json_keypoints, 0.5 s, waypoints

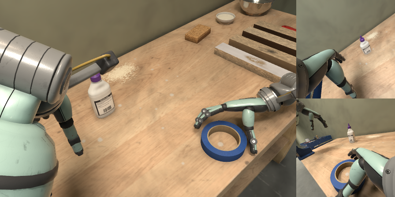R 398 -116 24, -21 75 -63, 93 34 10, 96, tips 15 -27 115, 21 120 115, 4 120 116, -13 121 113. L 537 200 208, 0 0 -100, -100 0 0, 96, tips 15 12 123, 21 -106 124, 4 -106 125, -13 -107 122. Camera 218 233 522, 59 -42 -69, -63 -77 -7
{"right": {"points": [422.4, -205.7, 99.2, 343.5, -135.7, 17.7, 451.8, -95.9, 29.5], "thumb": [14.8, -26.6, 114.8], "index": [21.2, 120.4, 114.9], "middle": [4.1, 120.2, 116.2], "ring": [-12.6, 120.9, 112.6]}, "left": {"points": [536.6, 199.2, 327.5, 478.5, 199.5, 207.6, 594.5, 199.6, 207.5], "thumb": [15.0, 12.0, 123.1], "index": [21.1, -105.6, 124.2], "middle": [3.9, -106.2, 125.3], "ring": [-12.6, -106.9, 121.5]}}

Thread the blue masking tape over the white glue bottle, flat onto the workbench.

{"right": {"points": [421.1, -206.7, 99.7, 342.2, -136.8, 18.2, 450.5, -97.0, 30.0], "thumb": [14.4, -26.9, 114.3], "index": [21.2, 119.7, 114.7], "middle": [4.1, 120.2, 116.3]}, "left": {"points": [536.5, 199.4, 327.5, 478.5, 199.6, 207.5, 594.5, 199.7, 207.5]}}
